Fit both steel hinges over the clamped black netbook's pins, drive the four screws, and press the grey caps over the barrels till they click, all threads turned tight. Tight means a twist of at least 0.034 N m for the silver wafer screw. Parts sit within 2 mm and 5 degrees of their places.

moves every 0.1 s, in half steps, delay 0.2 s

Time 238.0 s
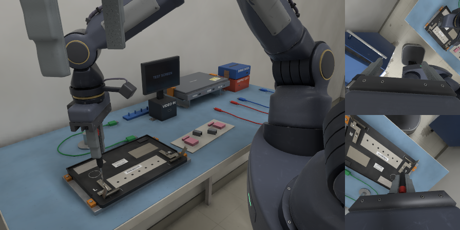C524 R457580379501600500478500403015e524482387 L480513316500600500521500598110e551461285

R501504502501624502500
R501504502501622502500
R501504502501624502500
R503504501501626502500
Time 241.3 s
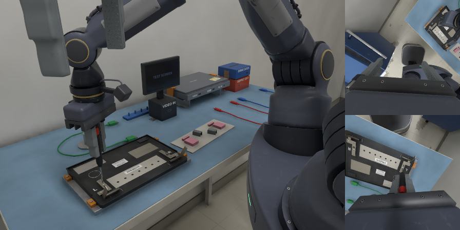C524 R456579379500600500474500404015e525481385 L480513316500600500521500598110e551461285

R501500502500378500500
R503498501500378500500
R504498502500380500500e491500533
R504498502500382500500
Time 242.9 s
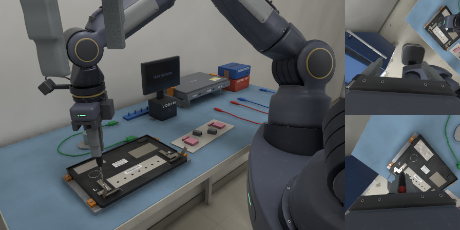C524 R456579379500600501492499600015e515485417 L480513316500600500521500598110e551461285

R503506501498494501500
R501502502500528500500
R503502501500558500500
R503502501500588500500
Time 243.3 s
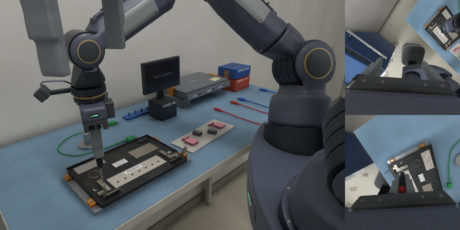C524 R456580379499600500463500593015e515486419 L480513316500600500521500598110e551461285

R503502501500608500500
R503502501500620500500e509488460
R503502501500622500500
R503502501500620500500
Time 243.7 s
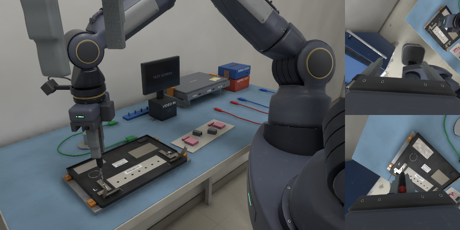C524 R456580379500600500520500598015e516484415 L480513316500600500521500598110e551461285

R503502501500622500500
R503502501500622500500
R503502501500624500500e511494455
R503502501500622500500
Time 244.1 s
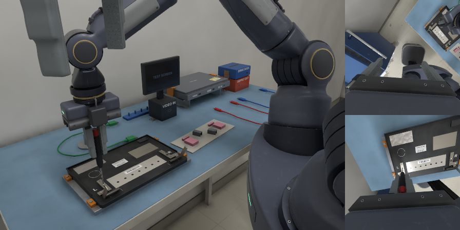C524 R456580380500600500587500549015e518482408 L480513316500600500521500598110e551461285

R502502499500626500500
R502502499501622502500
R502502499501622502500
R503502501498622501500
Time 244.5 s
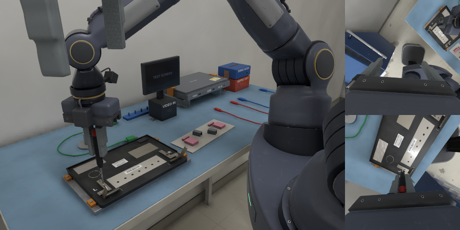C524 R457580380500600500593500463015e520481399 L480513316500600500521500598110e551461285

R501502502498624501500e510506453
R501504502501624502500
R502504499501620502500
R501504502501622502500
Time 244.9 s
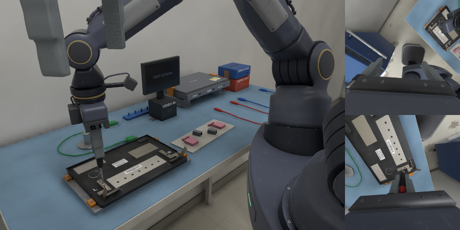C524 R457580380500600500531500405015e523481391 L480513316500600500521500598110e551461285

R501504502499622503500
R501504502501622502500
R501504502501622502500
R501504502501624502500e507522452
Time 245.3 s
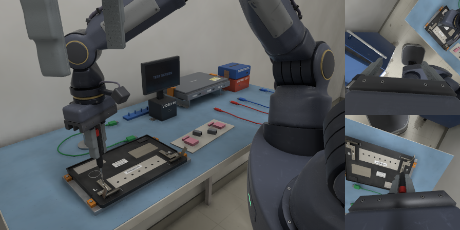C524 R457580379500600500447500415015e525483382 L480513316500600500521500598110e551461285

R501504502501624502500
R501504502501624502500
R501504502501622502500e507526457
R502504503501624502500
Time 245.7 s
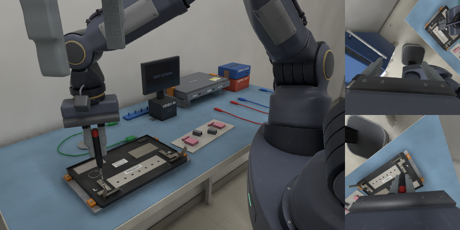C524 R456580379500600500401500486015e526486374 L480513316500600500521500598110e551461285

R503504501501624502500
R503504501501618502500
R503504501501608502500e503530466
R503504501500578500500
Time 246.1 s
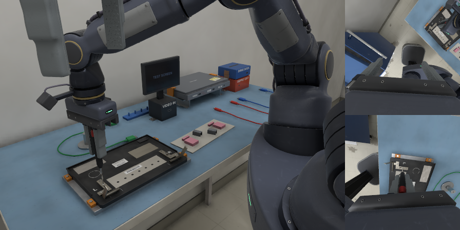C524 R456580379500600500425500566015e527491366 L480513316500600500521500598110e551461285

R503504501500546500500
R503504501500522500500
hold
hold
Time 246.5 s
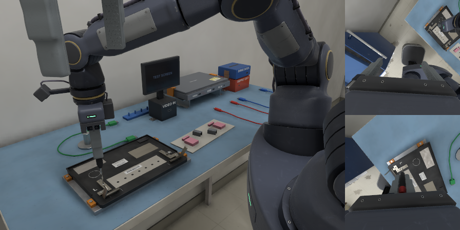C524 R456580379500600500473500596015e528495362 L480513316500600500521500598110e551461285

R503498501
R504496502500498500500
R503494501500484500500
R503494501500462500500
R501496502500428500500e497486515
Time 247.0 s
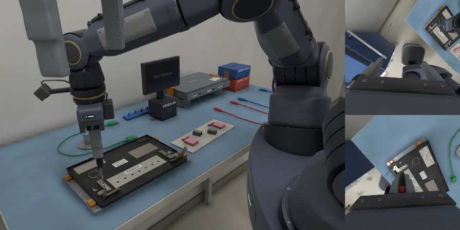C524 R457580379500600501475499597015e528495361 L480514316500600500521500598110e551461285

R501496502500400500500
R501498502498386501500
R503498501500380500500
R504498502500378500500e494478533
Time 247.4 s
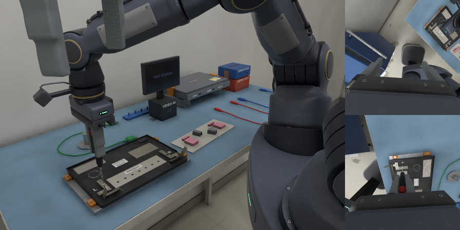C524 R456579379500600501427499568015e528492365 L480513316500600500521500598110e551461285

R503498501500382500500
R502498503500382500500
R501498502500380500500
R503498501500380500500
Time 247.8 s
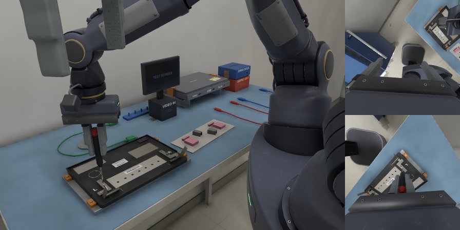C524 R457580379500600500401500487015e527486372 L480513316500600500521500598110e551461285

R503498501500378500500e491488537
R503498501502378499500
R503498501502378499500
R501498502500382500500
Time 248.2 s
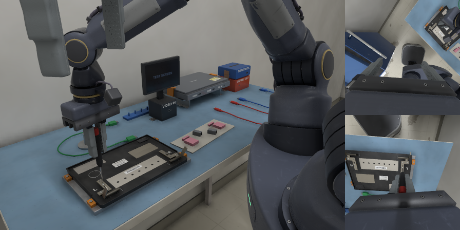C524 R457580379500600500447500415015e526483381 L480513316500600500521500598110e551461285

R502500503499380498500
R504498502500378500500
R503498501500382500500e492496534
R503498501500378500500
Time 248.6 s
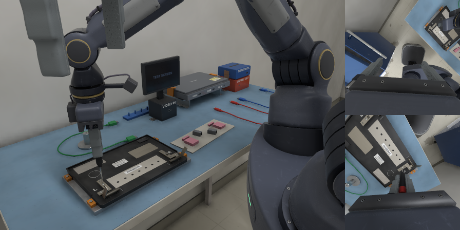C524 R456580380500600500531500405015e523481390 L480513316500600500521500598110e551461285

R503500501500380500500
R503498501500378500500
R503498501500380500500
R501498502500378500500
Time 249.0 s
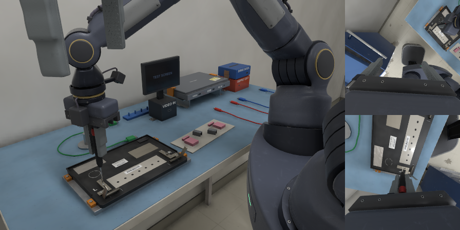C524 R456580379500600500593500462015e521480398 L480513316500600500521500598110e551461285

R501498502500380500500e488508532
R503498501500380500500
R503498501500380500500
R504500502500382500500
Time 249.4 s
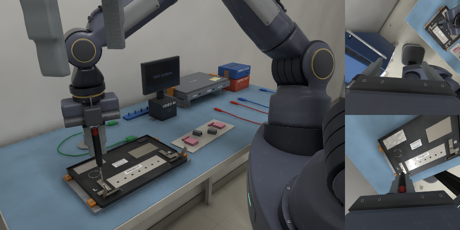C524 R456579379500600500588500548015e519481406 L480513316500600500521500598110e551461285

R503500501500380500500
R503498501500382500500
R503498501500388500500
R503500501500410500500e492510518
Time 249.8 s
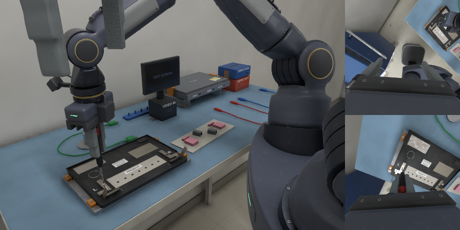C524 R457580379500600500521500598015e516483414 L480513316500600500521500598110e551461285

R503502501500440500500
R503504501500472500500
R503506501500496500500
R503504501500530500500
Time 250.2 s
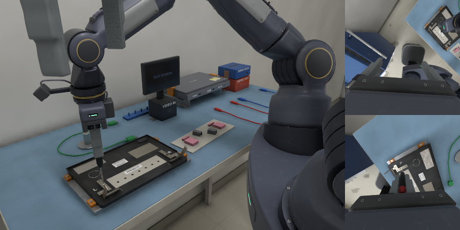C524 R456580379500600501464499593015e515485418 L480513316500600500521500598110e551461285

R503502501500560500500
R503502501500590500500
R503502501500612500500
R503502501500620500500
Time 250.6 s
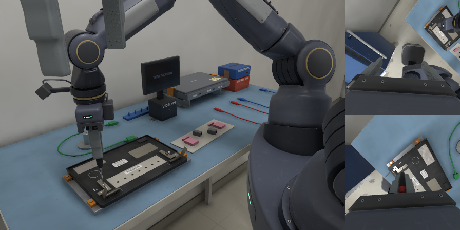C524 R456580379500600500491500600015e515485417 L480513316500600500521500598110e551461285

R503502501500622500500e510490462
R503502501500624500500
R503502501500622500500
R503502501500622500500
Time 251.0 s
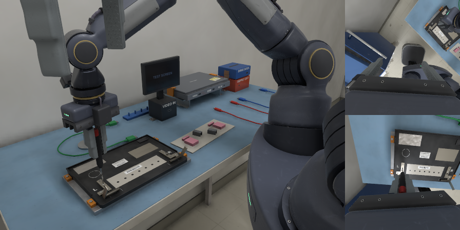C524 R456580380500600500569500572015e517483411 L480513316500600500521500598110e551461285

R503502501500624500500e511494455
R503502501500626500500
R503502501501624502500
R503502501501624502500
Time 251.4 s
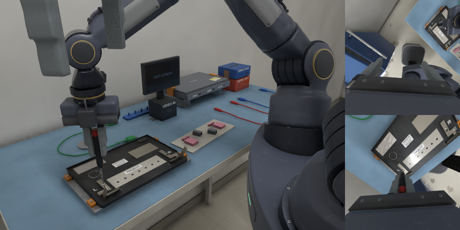C524 R456580380500600500600500494015e519481403 L480513316500600500521500598110e551461285

R503502501500624500500
R501504502498622501500
R501504502500622500500e509508451
R502504499501624502500
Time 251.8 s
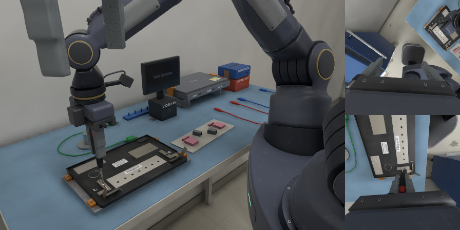C524 R457580380500600500559500419015e522480395 L480513316500600500521500598110e551461285

R502504499501624502500
R501504502501624502500
R501504502498622501500
R501504502501622502500
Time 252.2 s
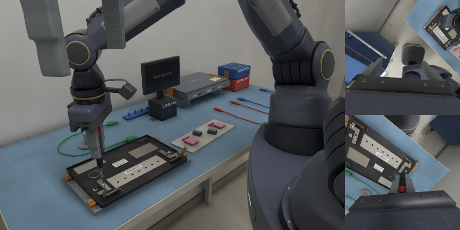C524 R457580379500600500475500403015e524482385 L480513316500600500521500598110e551461285

R501506502501622502500e509520451
R501508502501624502500
R501508502501622502500
R501508502501620502500
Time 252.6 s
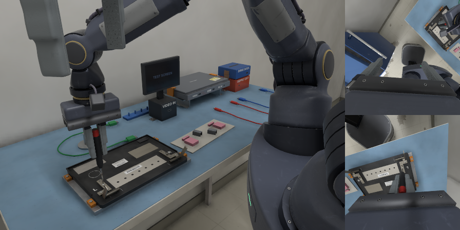C524 R457580379500600500410500456015e526485377 L480513316500600500521500598110e551461285

R501508502501608502500
R503508501501578502500
R504508502501550502500e503516477
Re501512486
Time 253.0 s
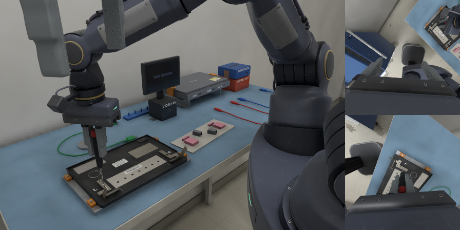C524 R456580379500600500406500533015e527489370 L480513316500600500521500598110e551461285

R502508503500510500500
hold
hold
R504508502501512502500
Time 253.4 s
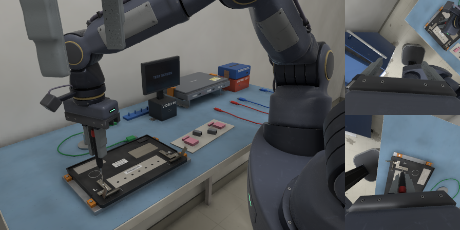C524 R456580379500600500411500546015e527490367 L480513316500600500521500598110e551461285

R504508502501526502500
R503508501500552500500
R501508502500572500500
R503508501500582500500
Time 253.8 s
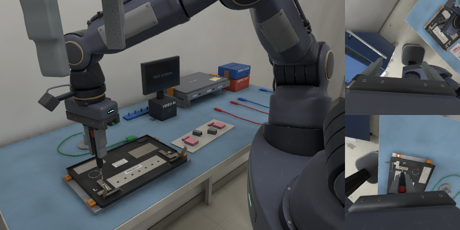C524 R456580379500600500417500556015e528491367 L480513316500600500521500598110e551461285

R504508502501578502500
R504508502499558503500
R504508502500536500500
R503508501500518500500
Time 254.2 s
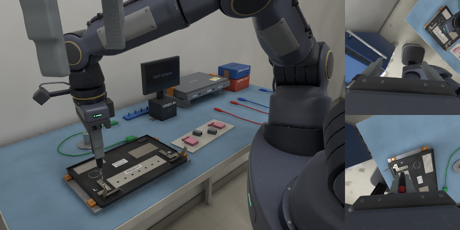C524 R456580379500600500457500590015e528494363 L480513316500600500521500598110e551461285

hold
hold
R503502501
R503494501e501504495
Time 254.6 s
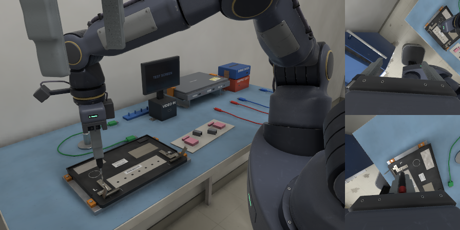C524 R456580379500600500466500594015e528494362 L480513316500600500521500598110e551461285

R503480501500500500500
R503466501500492500500
R503468501500468500500
R502482499500442500500
R503494498500412500500
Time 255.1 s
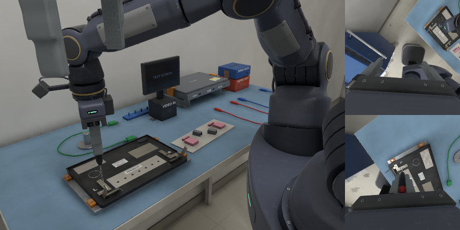C524 R456577379500600501465499593015e529494362 L480513316500600500521500598110e551461285

R502498496500392500500e499478526
R502498496500380500500
R502498496500380500500
R503498498500376500500
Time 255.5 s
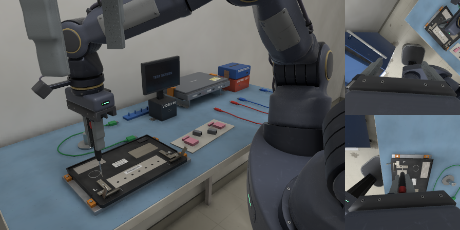C524 R457575379500600501419500558015e529489367 L480513316500600500521500598110e551461285

R505498497500376500500e496480533
R505498497500378500500
R504500495500380500500
R502500496499378498500
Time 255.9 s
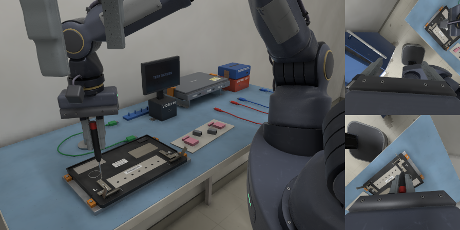C524 R457575378500600501404500474015e529484374 L480513316500600500521500598110e551461285

R503498498500376500500
R502498499500376500500e492490534
R503498498500376500500
R502498496502378499500
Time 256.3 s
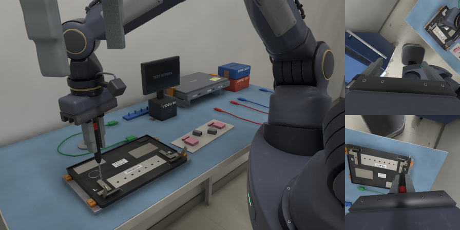C524 R457575377500600500459500409015e527480383 L480513316500600500521500598110e551461285

R502498496500376500500
R502498499500378500500
R502498499500378500500
R502498496500378500500e488502532
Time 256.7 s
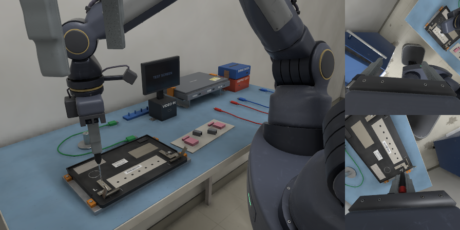C524 R457575376500600500545500411015e525479390 L480513316500600500521500598110e551461285

R502498496500378500500
R502500496500378500500
R501500497500376500500
R501498497500380500500
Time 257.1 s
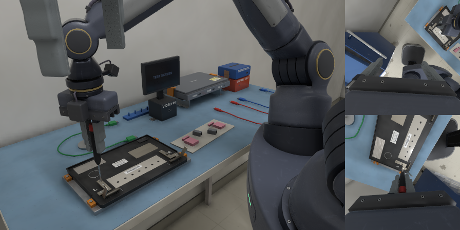C524 R457575375500600500597500478015e522479398 L480513316500600500521500598110e551461285

R502498496500378500500e489508529
R504498495500378500500
R502498496500378500500
R502498496500380500500
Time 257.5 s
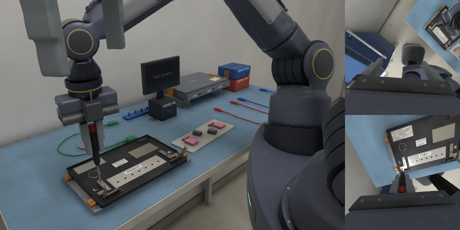C524 R457575374500600500578500562015e520481405 L480513316500600500521500598110e551461285

R502500496500382500500
R502500496500396500500
R502500496500416500500
R503498498500444500500
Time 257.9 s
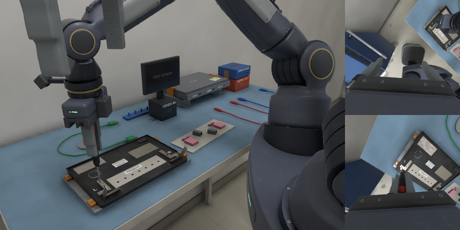C524 R457575373500600501502499600015e517483412 L480513316500600500521500598110e551461285

R504498500499472498500e498502501
R503498501500488500500
hold
hold
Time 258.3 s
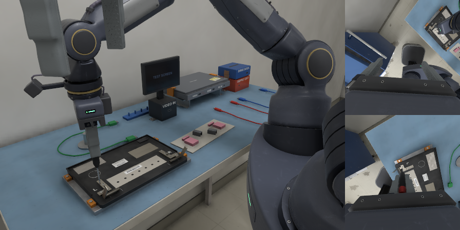C524 R457575372500600500459500591015e516485414 L480513316500600500521500598110e551461285

hold
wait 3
R503504501
R503510501
R503516501
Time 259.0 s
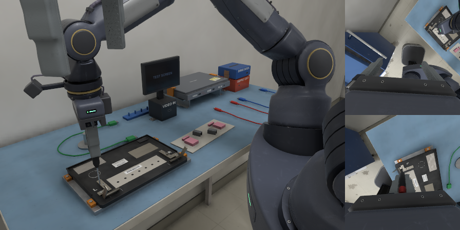C524 R457575372500600501458499591015e516484414 L480513316500600500521500598110e551461285

R503518501
R503516501
R503512501
R503508501500502500500
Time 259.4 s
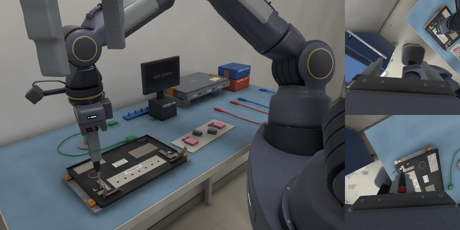C524 R457578372500600501458499591015e515485414 L480513316500600500521500598110e551461285

R503504501500510500500
R503504501500540500500
R503504501497572499500
R503504501497598499500
